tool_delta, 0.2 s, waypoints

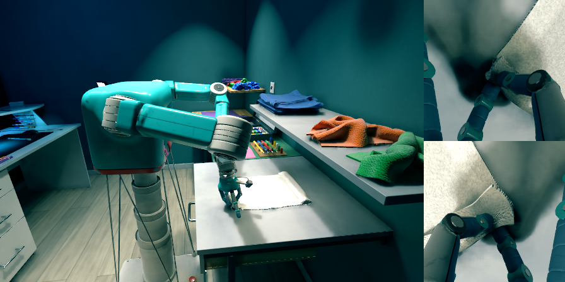R 61 530 751, 13 99 1, -97 13 -22, 1, tips 0 -10 123, 85 0 117, 0 4 124, -76 0 122. L 63 530 966, 14 99 0, 98 -14 -14, 1, tips 0 13 122, 85 0 118, 0 -1 124, -85 0 118. Base. Camera 1298, -1 33 94, 100 3 0

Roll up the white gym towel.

R499504491495499503499t500528479i500500500m500461458r500500500 L499492492507499501499t500474480i501500499m500537460r500500500 B500500500
